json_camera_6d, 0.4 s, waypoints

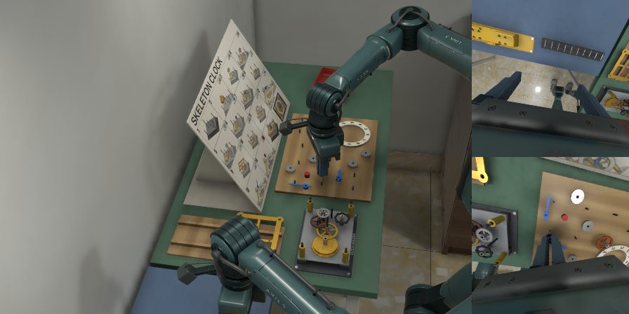R 205 28 1537, 8 73 68, -20 -66 72, 7. L 13 279 1123, 6 73 68, 22 -67 70, 110. Base. Camera 1139, -7 -73 -68
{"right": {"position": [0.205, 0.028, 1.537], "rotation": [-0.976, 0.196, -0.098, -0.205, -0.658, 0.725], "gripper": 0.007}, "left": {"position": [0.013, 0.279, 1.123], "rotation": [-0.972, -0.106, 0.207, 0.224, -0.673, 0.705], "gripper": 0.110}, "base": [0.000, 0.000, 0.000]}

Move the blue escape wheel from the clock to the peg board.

{"right": {"position": [0.206, 0.035, 1.543], "rotation": [-0.975, 0.194, -0.106, -0.209, -0.656, 0.725], "gripper": 0.000}, "left": {"position": [0.013, 0.279, 1.123], "rotation": [-0.972, -0.106, 0.207, 0.224, -0.673, 0.705], "gripper": 0.110}, "base": [-0.001, 0.000, 0.000]}
